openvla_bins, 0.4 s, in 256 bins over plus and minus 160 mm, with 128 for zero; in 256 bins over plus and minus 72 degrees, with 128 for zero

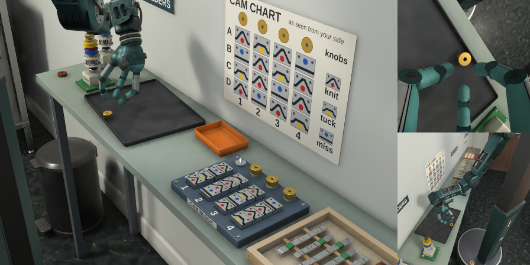R -236 -103 1506, -38 86 34, -78 -49 38, 34, tips 0 -25 153, 22 13 152, -22 13 153. Base. Camera 729, -1 -87 -50

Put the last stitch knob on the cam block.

107 146 124 122 109 118 60 128 128 128 128 128 128 128 128 128 128 128 128
